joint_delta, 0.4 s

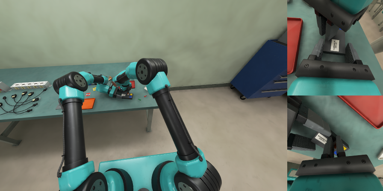R joints -28 62 83 -25 44 6, 681 81 40, 5 4 -100, 66 -75 0, 11. L joints 6 62 71 46 76 50, 669 129 27, -21 -91 -37, -97 22 0, 59. Camera 48 -9 698, 65 -7 -75, -11 -99 0

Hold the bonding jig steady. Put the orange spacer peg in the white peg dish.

R494485496510520493489 L499500501498498502486
